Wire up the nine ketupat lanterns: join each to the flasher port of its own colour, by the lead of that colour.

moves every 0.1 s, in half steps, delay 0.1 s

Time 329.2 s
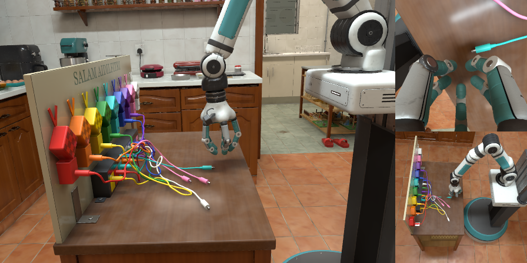C517 R514580471509600500471503596033t500475647i524492647m514520646r485520646l476492646e559429474

R462498505500502500500
R476498503500502500500
R486498502
hold
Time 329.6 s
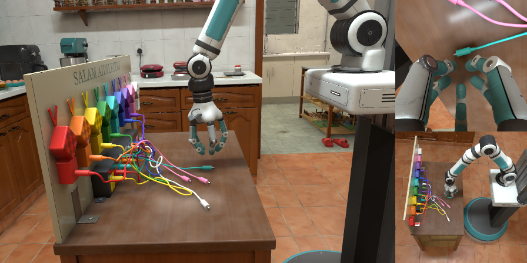C517 R506581472509600500473503596033t500475647i524492647m514520646r485520646l476492646e556433474

hold
hold
R499504496492500494500
R497510489485502486500
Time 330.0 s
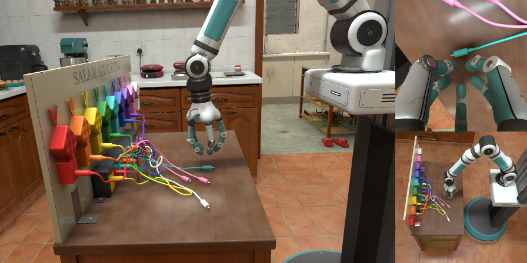C517 R505581472509600500473503596033t500475647i524492647m514520646r485520646l476492646e555433474

R493512485480502483500
R495512485480500483500
R495510485480500483500
R495510485480502483500
